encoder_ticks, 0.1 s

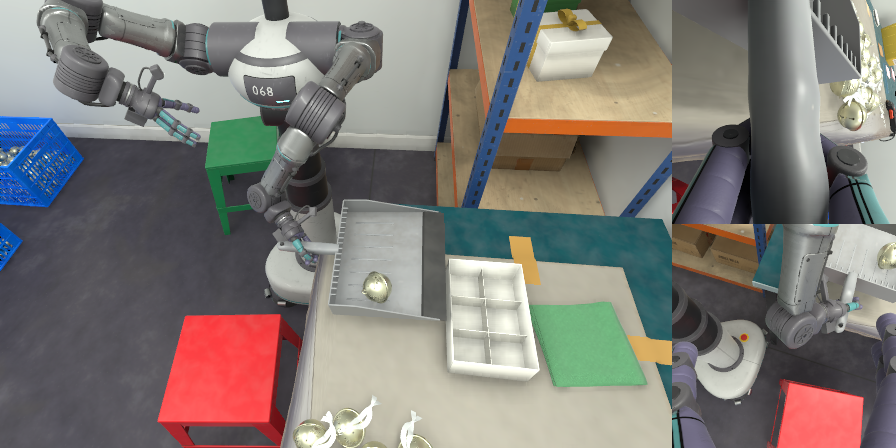R joints 143 40 46 96 -6 -70 3, 303 -82 356, -20 71 -67, 93 36 10, 83, tips 0 -50 96, 8 49 97, -8 49 97. L joints 99 -11 32 88 65 87 122, 401 118 90, 63 65 -43, 64 -13 76, 0, tips 0 -5 90, 8 7 92, -8 15 88. Torso joints 308. Camera 817 271 776, -59 -14 -79, -14 99 -7
3678,2506,2574,3139,1983,1254,2084,83,0,-50,96,8,49,97,-8,49,97,3171,1926,2410,3049,2787,3033,3440,0,0,-5,90,8,7,92,-8,15,88,308

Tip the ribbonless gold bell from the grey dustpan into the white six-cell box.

3678,2507,2574,3139,1983,1254,2085,83,0,-50,96,8,49,97,-8,49,97,3168,1923,2412,3050,2784,3044,3442,0,0,-17,82,8,30,70,-8,23,82,309
